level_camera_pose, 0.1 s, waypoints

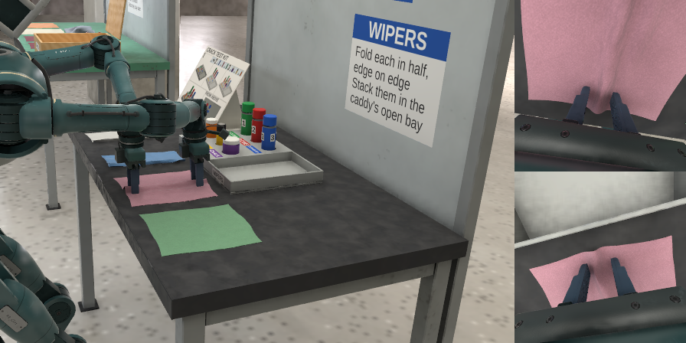R -141 626 1605, 6 100 3, 41 0 -91, 34. L -310 626 1527, 1 100 0, 41 0 -91, 34. Base. Camera 1500, 2 35 94, 100 -5 0
R465657651506600503541500409034 L422657632501600500541500409034 B500500500

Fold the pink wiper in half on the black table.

R465657651506600503542500409029 L422657632500600500541500409030 B500499500
